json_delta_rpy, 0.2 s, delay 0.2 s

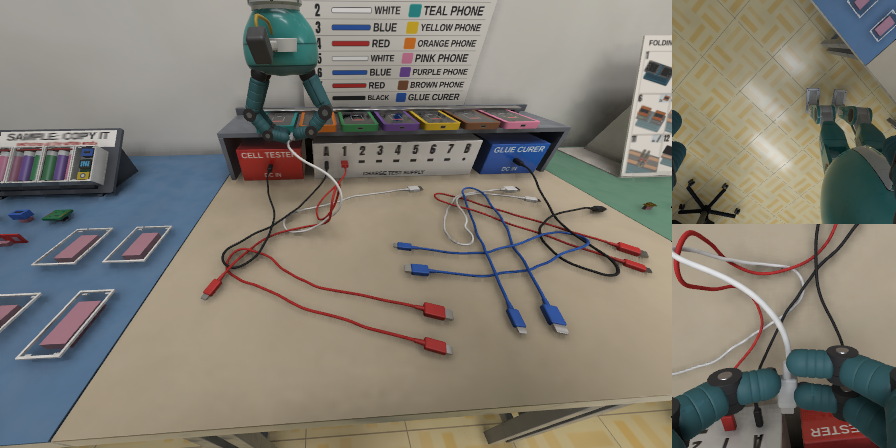R 459 -266 135, -1 -1 -100, 75 67 -1, 5, tips 0 -10 128, 12 10 130, -12 13 131. L 346 331 491, 0 0 -100, 0 -100 0, 126, tips 0 75 145, 12 -74 147, -12 -74 147. Base. Head -46 39. Camera 168 -61 254, 54 -56 -63, -72 -70 0

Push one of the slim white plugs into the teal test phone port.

{"right": {"position": {"x": 30.8, "y": -6.8, "z": -7.3}, "rotation": {"roll": -0.2, "pitch": 0.0, "yaw": 3.1}, "grip": 0.00}}
